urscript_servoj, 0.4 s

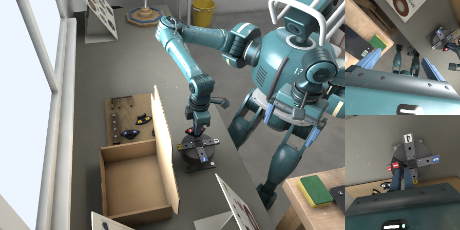R joints 112 35 -105 106 -73 83 -79, 429 -126 129, -1 0 -100, 57 82 -1, 10. L joints 139 35 -107 94 -50 100 -123, 402 150 322, 0 0 -100, 0 -100 0, 110. Torso joints 316. Base. Camera 985 250 878, -52 -47 -71, -68 74 2
servoj([1.9586, 0.6175, -1.8407, 1.8444, -1.2685, 1.4566, -1.3751]) # right
rq_move(232) # right
servoj([2.4195, 0.6037, -1.8646, 1.6480, -0.8745, 1.7384, -2.1402]) # left
rq_move(0) # left
set_torso([0.316])
set_base([0.000, 0.000, 0.0000])

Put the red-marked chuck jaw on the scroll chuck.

servoj([1.9397, 0.6180, -1.8473, 1.8503, -1.2885, 1.4418, -1.3906]) # right
rq_move(255) # right
